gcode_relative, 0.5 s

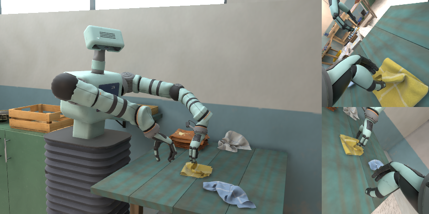R 499 -220 933, 0 0 -100, 83 55 0, 31, tips 13 18 105, 18 61 105, 3 61 106. L 556 15 870, 1 17 -98, 1 98 17, 33, tips 13 -16 105, 17 -62 106, 3 -62 106. Base. Camera 919 -1264 1324, -38 91 -16, 92 39 3

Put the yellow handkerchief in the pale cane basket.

T1 G91 G1 X0.0 Y0.4 Z0.1 A0.0 B0.0 C0.0 S30.3
T2 G91 G1 X0.7 Y31.0 Z26.4 A-7.3 B0.0 C0.0 S33.5
